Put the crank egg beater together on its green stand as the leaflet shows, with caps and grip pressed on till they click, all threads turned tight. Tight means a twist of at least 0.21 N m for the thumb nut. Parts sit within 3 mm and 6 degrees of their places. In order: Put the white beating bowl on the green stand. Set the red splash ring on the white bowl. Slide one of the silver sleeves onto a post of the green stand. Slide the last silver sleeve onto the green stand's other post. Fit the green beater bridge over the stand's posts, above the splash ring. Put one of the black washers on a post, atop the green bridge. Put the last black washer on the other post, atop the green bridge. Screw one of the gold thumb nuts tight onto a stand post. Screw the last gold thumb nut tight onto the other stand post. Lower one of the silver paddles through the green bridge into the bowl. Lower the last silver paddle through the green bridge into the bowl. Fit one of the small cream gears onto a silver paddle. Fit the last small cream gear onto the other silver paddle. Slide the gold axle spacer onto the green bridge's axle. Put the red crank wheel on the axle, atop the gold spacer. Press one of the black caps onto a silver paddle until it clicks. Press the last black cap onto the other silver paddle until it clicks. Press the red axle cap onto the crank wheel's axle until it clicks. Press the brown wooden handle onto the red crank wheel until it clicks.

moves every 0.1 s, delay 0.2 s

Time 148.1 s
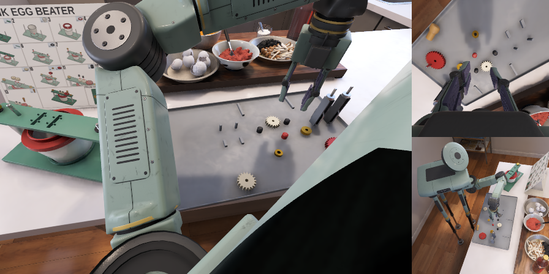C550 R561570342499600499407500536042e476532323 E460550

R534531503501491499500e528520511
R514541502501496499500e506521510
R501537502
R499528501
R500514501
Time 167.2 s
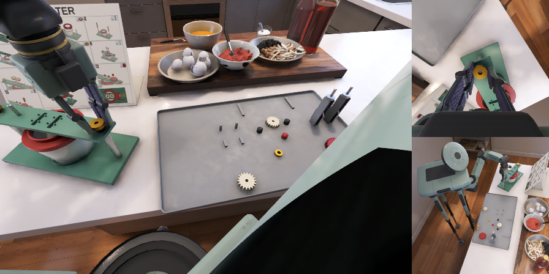C550 R442567317500600500428500431027e407540241 E460550

R501499499499557500500e500500501
R501499499499556500500e500500501
R500499499499557500500e500499500
R500499499500557500500e501497498
R500499499500557500500e501498499
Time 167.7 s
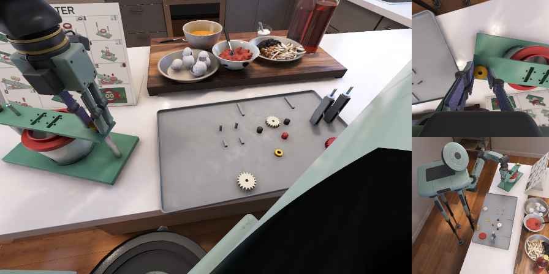C550 R442567317500600500403500525027e407540241 E460550

R500499499499557500500e500500501
R500499499500556501500e500500501
R500499499500556501500e500499500
R499499499500557500500e502496498
R499499499500556500500e501498499
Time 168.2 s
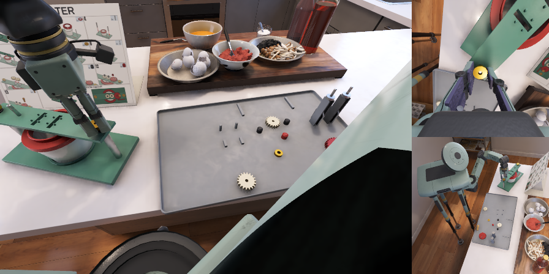C550 R442567317500600500473500596027e407540241 E460550

R499499499500556501500e500501502
R499499500500556501500e500500502
R499499500500556500500e500500500
R499499500500556500500e502496498
R499499500500556501500e501498500
